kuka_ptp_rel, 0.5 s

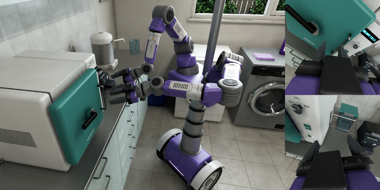R joints -30 46 -24 120 -122 54 138, 556 -209 192, 74 -52 -42, -42 -85 31, 94. L joints 39 77 71 98 28 -26 -93, 667 7 247, 80 -53 -26, -44 -83 34, 42. Torso joints 345. Camera 953 702 737, -46 -70 -54, -83 56 -1

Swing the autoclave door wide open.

R: PTP_REL {A1 -0.12, A2 -0.07, A3 0.02, A4 0.10, A5 0.10, A6 0.10, A7 -0.03}
L: PTP_REL {A1 -14.22, A2 -4.51, A3 -9.54, A4 -7.48, A5 3.42, A6 -3.66, A7 -8.83}
